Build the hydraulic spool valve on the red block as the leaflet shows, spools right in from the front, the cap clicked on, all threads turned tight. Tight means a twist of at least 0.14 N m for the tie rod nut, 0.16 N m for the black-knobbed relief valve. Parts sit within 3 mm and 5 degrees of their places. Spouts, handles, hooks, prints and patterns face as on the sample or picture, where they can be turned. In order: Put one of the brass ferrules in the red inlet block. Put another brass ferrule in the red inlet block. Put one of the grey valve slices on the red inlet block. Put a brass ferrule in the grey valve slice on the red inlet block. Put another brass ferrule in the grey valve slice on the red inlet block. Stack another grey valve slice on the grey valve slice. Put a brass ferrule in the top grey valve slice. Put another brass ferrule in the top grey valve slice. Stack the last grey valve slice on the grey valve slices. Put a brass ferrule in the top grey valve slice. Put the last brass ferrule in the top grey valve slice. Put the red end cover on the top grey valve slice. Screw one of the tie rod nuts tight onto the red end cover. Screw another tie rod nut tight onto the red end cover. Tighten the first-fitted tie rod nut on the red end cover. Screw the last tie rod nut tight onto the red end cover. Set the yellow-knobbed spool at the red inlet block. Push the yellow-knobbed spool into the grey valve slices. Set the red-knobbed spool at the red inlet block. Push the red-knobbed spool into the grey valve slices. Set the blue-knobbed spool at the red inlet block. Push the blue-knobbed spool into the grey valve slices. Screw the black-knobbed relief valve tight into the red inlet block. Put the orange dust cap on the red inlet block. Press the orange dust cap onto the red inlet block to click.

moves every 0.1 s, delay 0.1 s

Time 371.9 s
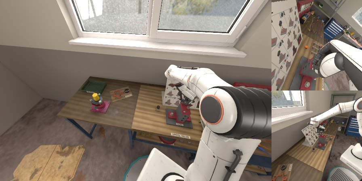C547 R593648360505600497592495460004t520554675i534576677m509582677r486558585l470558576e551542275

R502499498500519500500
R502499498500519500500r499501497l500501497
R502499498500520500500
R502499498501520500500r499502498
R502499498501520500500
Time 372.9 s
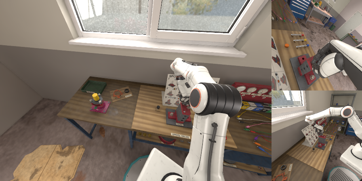C547 R594648360502600495542494410004t521554675i534576677m509582677r486561580l469559572e558556293

R502500497501519500500
R502500497500520500500
R502500497500520501500
R502500497501520500500
R502500497501520500500
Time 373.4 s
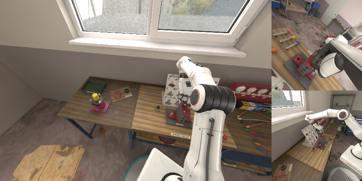C547 R594648360500600494507494400004t520554675i534576677m509582677r486561580l469559572e563563298

R502501497500518500500t508536484
R501501497500511500500
hold
R501500497501501500500
hold
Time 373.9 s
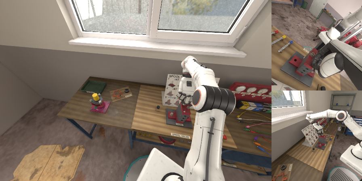C547 R594648360499600494486494401004t519554675i534575677m509582677r486561580l469559572e567566300

hold
R501500498500508500500
R501501497500515500500
R501501497500518500500
R501501497500516500500t511536484
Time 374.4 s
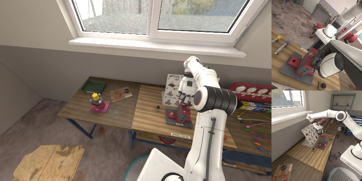C547 R595648360498600495473494404003t518554675i534574676m509583677r486561580l469559572e569567300

R501500497501511500500
hold
hold
Rt514536484m499480490
R500500498500501500500
R500500498500506500500
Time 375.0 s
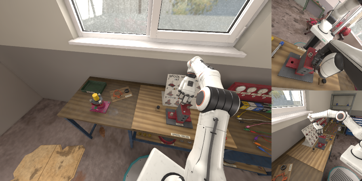C547 R595648360497600495461495408003t518554675i534574676m509583678r486561580l469559572e571568299

R501500497500511500500
R501500497500509500500
Rt515536483
hold
hold
R500500498500504500500
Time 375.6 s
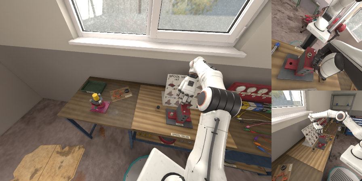C547 R595648360497600495452494413003t517554675i534573676m509583678r486561580l469559572e573568299

R500500498500508499500t516537484
hold
hold
R500500498501501500500t517537483m498479489
hold
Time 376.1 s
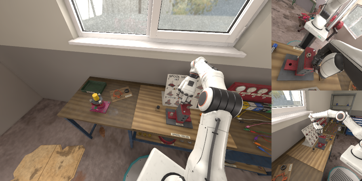C547 R595648360497600495446494416003t518554675i534574676m509584678r486561580l469559572e574568299

hold
R500500497500509500500
R501500497500515500500
R501500497500512500500
Rt517536483i495485493
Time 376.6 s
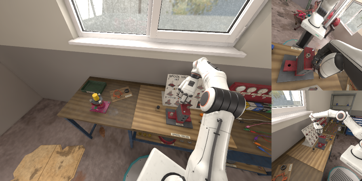C547 R595648360496600496437494422003t519554675i534574676m508583678r486561580l469559572e575568298

hold
R500500498
Rt510528489i497489496m500484493
R500498498t503510497i499496499m500494498
R500497498t500499500i500501500m500501500
Rt500499500
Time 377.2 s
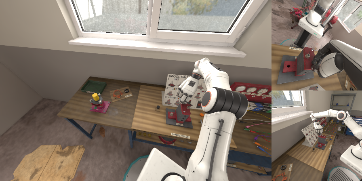C547 R595648360496600496435494424005t523553676i533575677m508583678r486561580l469559572e576567297

R500497499t500498500i500502500m500502500
Rt500498500i500502500m500502500
Rt500494500i500508500m500505499r500499502l500499502
Rt499492500i501513500m500508499r500500505l501497504
Ri500515501m501506500r500499506l501497507
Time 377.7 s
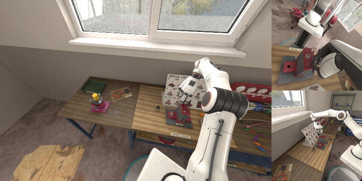C547 R595647360496600496434495425013t523549676i533579677m508588678r486561580l469559573e576567297

Rt499497501i500508501m501501501r500499504l501499504
Rt499499501i500501501m501497501r500496506l500500503
R500499498500499500500m500497500r500497505l500500502
R500499498500492500500i500498500r500498506l500500502
R499499499500485500500r500500503l501500502
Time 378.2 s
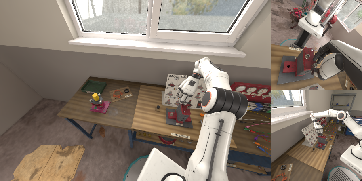C547 R595647360496600496435494425027t522543677i534591678m509591678r486557589l469556580e576567297

R499500499500481500500r500500503l501500502
R499500499500481500500l501500502
R499499499500481500500l500500503
R499499499500481499500
R499499498500482499500
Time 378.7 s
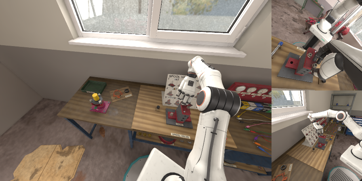C547 R595647360497600496462495407026t522543677i534590678m509590678r486557594l470556583e571568299

R499499498499482500500
R500499499499481500500
R500500499500481499500
R499499498500482499500
R499498498500482500500
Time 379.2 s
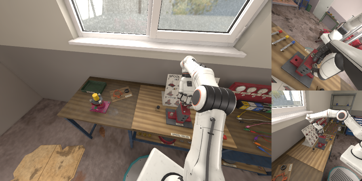C547 R595647360499600495497495400026t522543677i534590678m509590678r486557594l469556584e565565299

R499498499500482500500
R499499499500482500500t500503500i500497500m500497500
R499499499500481499500t500505499i500498499m500498499
R499500498500481499500t501517495i499492498m500492497r500501497l501500498
R499500498500482500500t500504499i500498500m500498500r500501500l501499500
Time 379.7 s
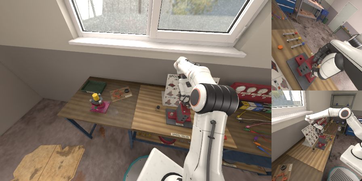C547 R594647360501600495532495405022t522545677i534588678m509588678r486557594l469556584e560559295

R500499499500482500500t501512496i499494498m500494498r500501498l501500498
R500499498500482500500t501520493i499492497m499492496r500500496l500500496
R500499498500483500500t501518494i499493498m499492497l501501496
R500499497500489499500t501515495r500500496l501501496
R501499497t500513496m500494498r500500496l501501497
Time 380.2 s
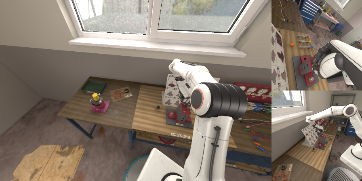C547 R594648361502600495562495422007t523554674i533580675m508583676r486557589l470556580e555552289

Rt499510497i499499500m500496499r499501496l500501497
Rt499512496i499498499m500495498r499501496l500501497
Rt500523491i499492497m500490495r499501496l500501497
R501500497500502500500t501530487i498489496m500486494l500501497
R501500497500507500500t501531487i498489496m500486494r500501497
